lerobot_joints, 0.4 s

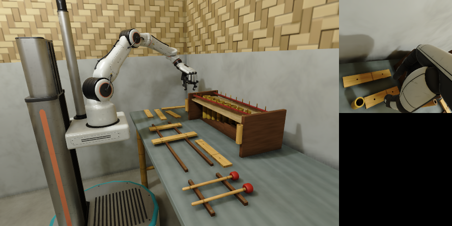R joints -37 40 68 -64 85 70, 698 313 187, 0 -2 -100, 71 -70 2, 26, tips 21 33 177, 22 100 178, 9 62 105, -14 57 94, -30 55 85. Torso joints 417. Base. Camera 111 -1031 434, 28 91 -29, 95 -31 -4
{"j1.pos": -36.9, "j2.pos": 39.6, "j3.pos": 68.3, "j4.pos": -64.5, "j5.pos": 84.7, "j6.pos": 70.0, "grip.pos": 19, "thumb_x.pos": 21.1, "thumb_y.pos": 33.0, "thumb_z.pos": 177.0, "index_x.pos": 21.5, "index_y.pos": 99.8, "index_z.pos": 178.0, "middle_x.pos": 9.2, "middle_y.pos": 61.5, "middle_z.pos": 105.0, "ring_x.pos": -14.1, "ring_y.pos": 57.2, "ring_z.pos": 93.6, "little_x.pos": -30.5, "little_y.pos": 55.3, "little_z.pos": 84.7, "t1.pos": 417.5, "forward.pos": 0.0, "left.pos": 0.0, "turn_left.pos": 0.0}

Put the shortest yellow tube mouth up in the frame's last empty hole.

{"j1.pos": -40.4, "j2.pos": 48.7, "j3.pos": 62.6, "j4.pos": -64.2, "j5.pos": 83.4, "j6.pos": 75.5, "grip.pos": 19, "thumb_x.pos": 21.2, "thumb_y.pos": 33.0, "thumb_z.pos": 177.0, "index_x.pos": 21.4, "index_y.pos": 100.0, "index_z.pos": 177.9, "middle_x.pos": 9.1, "middle_y.pos": 61.5, "middle_z.pos": 105.1, "ring_x.pos": -14.2, "ring_y.pos": 57.2, "ring_z.pos": 93.6, "little_x.pos": -29.6, "little_y.pos": 55.4, "little_z.pos": 84.2, "t1.pos": 417.5, "forward.pos": 0.1, "left.pos": -0.2, "turn_left.pos": 0.0}
